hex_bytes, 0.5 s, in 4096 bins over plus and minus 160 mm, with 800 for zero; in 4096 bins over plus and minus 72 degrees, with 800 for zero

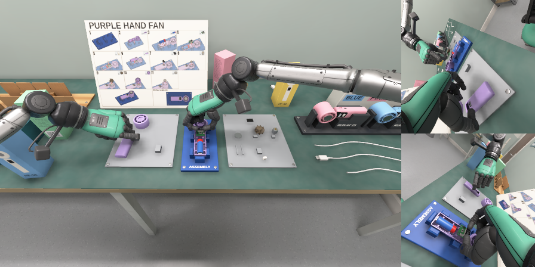R -1 401 370, -3 100 1, -100 -3 0, 6, tips 18 32 107, 18 60 109, 7 45 63, -10 43 56, -22 42 51. L -237 428 355, 7 92 39, -100 4 8, 28, tips 16 -17 107, 16 -77 107, 6 -44 74, -10 -40 66, -21 -39 59. Base. Head 0 39. Camera 451, 0 75 66, 100 0 0

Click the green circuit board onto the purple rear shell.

7F780885B7FA8007EBFFF800800800800800800800800800800800800800800800800800800800800800B52800800800800800800800800800800800800800800800800800800800800
